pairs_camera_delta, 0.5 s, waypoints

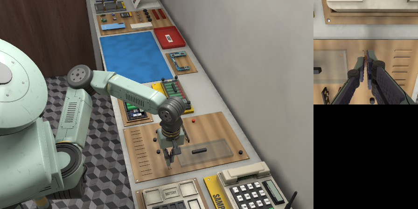R 47 200 1133, 0 75 67, -97 16 -18, 4. Base. Camera 1783, 0 -75 -67

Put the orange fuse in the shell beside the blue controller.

position x=-56 y=-90 z=+48 grip=-4 | base forward=+0 left=+0 turn_left=+0.0
